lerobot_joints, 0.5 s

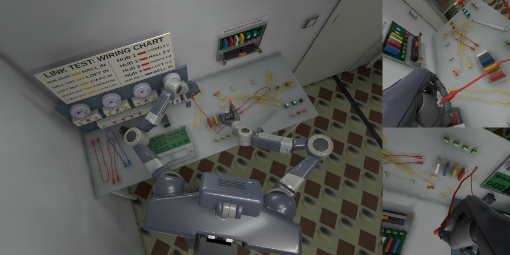R joints 27 102 -104 109 40 -51 -79, 563 -6 322, 97 26 0, -7 25 -97, 0, tips 15 37 124, 16 54 126, 6 45 64, -10 42 57, -21 41 52. L joints 42 81 -72 69 84 -70 -28, 624 221 268, 5 13 -99, -66 75 6, 1, tips 18 -35 106, 19 -56 108, 7 -45 62, -10 -43 56, -22 -42 51. Torso joints 690. Base. Camera -10 81 1474, 35 8 -93, 16 -99 -3
{"right_j1.pos": 26.9, "right_j2.pos": 101.8, "right_j3.pos": -103.9, "right_j4.pos": 108.9, "right_j5.pos": 39.6, "right_j6.pos": -50.7, "right_j7.pos": -78.6, "right_grip.pos": 0, "right_thumb_x.pos": 15.0, "right_thumb_y.pos": 37.0, "right_thumb_z.pos": 124.4, "right_index_x.pos": 16.2, "right_index_y.pos": 53.7, "right_index_z.pos": 125.9, "right_middle_x.pos": 6.2, "right_middle_y.pos": 44.8, "right_middle_z.pos": 63.9, "right_ring_x.pos": -9.6, "right_ring_y.pos": 42.2, "right_ring_z.pos": 57.5, "right_little_x.pos": -21.5, "right_little_y.pos": 40.9, "right_little_z.pos": 52.1, "left_j1.pos": 42.0, "left_j2.pos": 81.3, "left_j3.pos": -71.9, "left_j4.pos": 68.7, "left_j5.pos": 83.5, "left_j6.pos": -70.4, "left_j7.pos": -28.2, "left_grip.pos": 1, "left_thumb_x.pos": 17.9, "left_thumb_y.pos": -34.9, "left_thumb_z.pos": 105.6, "left_index_x.pos": 18.6, "left_index_y.pos": -56.4, "left_index_z.pos": 107.6, "left_middle_x.pos": 6.6, "left_middle_y.pos": -45.4, "left_middle_z.pos": 62.4, "left_ring_x.pos": -9.6, "left_ring_y.pos": -42.8, "left_ring_z.pos": 55.8, "left_little_x.pos": -21.8, "left_little_y.pos": -41.9, "left_little_z.pos": 50.9, "t1.pos": 690.4, "forward.pos": 0.0, "left.pos": 0.0, "turn_left.pos": 0.0}

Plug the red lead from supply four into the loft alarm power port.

{"right_j1.pos": 27.5, "right_j2.pos": 101.8, "right_j3.pos": -103.9, "right_j4.pos": 109.1, "right_j5.pos": 39.5, "right_j6.pos": -50.5, "right_j7.pos": -78.8, "right_grip.pos": 0, "right_thumb_x.pos": 15.7, "right_thumb_y.pos": 44.3, "right_thumb_z.pos": 122.1, "right_index_x.pos": 17.2, "right_index_y.pos": 44.9, "right_index_z.pos": 122.9, "right_middle_x.pos": 6.1, "right_middle_y.pos": 45.0, "right_middle_z.pos": 64.4, "right_ring_x.pos": -9.7, "right_ring_y.pos": 42.3, "right_ring_z.pos": 57.3, "right_little_x.pos": -21.2, "right_little_y.pos": 40.9, "right_little_z.pos": 52.0, "left_j1.pos": 32.4, "left_j2.pos": 88.3, "left_j3.pos": -67.9, "left_j4.pos": 59.0, "left_j5.pos": 93.9, "left_j6.pos": -86.9, "left_j7.pos": -38.4, "left_grip.pos": 0, "left_thumb_x.pos": 19.2, "left_thumb_y.pos": -42.2, "left_thumb_z.pos": 102.7, "left_index_x.pos": 20.5, "left_index_y.pos": -49.3, "left_index_z.pos": 102.7, "left_middle_x.pos": 6.6, "left_middle_y.pos": -44.7, "left_middle_z.pos": 62.7, "left_ring_x.pos": -9.7, "left_ring_y.pos": -43.0, "left_ring_z.pos": 55.7, "left_little_x.pos": -21.5, "left_little_y.pos": -41.9, "left_little_z.pos": 50.9, "t1.pos": 690.3, "forward.pos": 0.2, "left.pos": 0.1, "turn_left.pos": 0.0}
